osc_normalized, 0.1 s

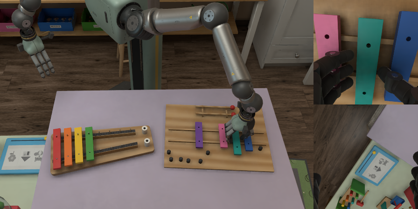R 483 40 204, 0 0 -100, 0 100 0, 126, tips 0 -75 145, 23 74 147, 0 74 147, -23 74 147. L -9 790 38, 4 -3 -100, -74 67 -5, 34, tips 0 26 145, 23 -25 147, 0 -26 146, -23 -25 147. Base. Camera 734 1154 1210, -39 -48 -79, -78 63 1

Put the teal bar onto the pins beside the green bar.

[0.000, 0.000, 0.000, 0.000, 0.000, 0.000, -1.00, 0.000, 0.000, 0.000, 0.000, 0.000, 0.000, 0.000, 0.000, 0.000, 0.000, 0.000, 0.000, 0.001, -0.002, -0.011, 0.000, 0.000, 0.000, 0.46, 0.000, 0.000, 0.000, 0.000, 0.000, 0.000, 0.000, 0.000, 0.000, 0.000, 0.000, 0.000, 0.000, 0.000, 0.000]
